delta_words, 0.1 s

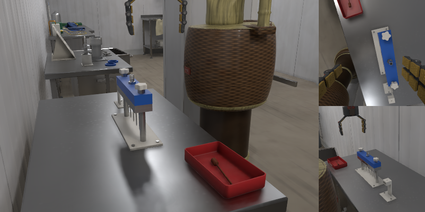R -8 76 869, 0 100 0, -99 0 -15, 132. Camera 389, -1 32 95, 100 2 0

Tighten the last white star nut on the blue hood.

done
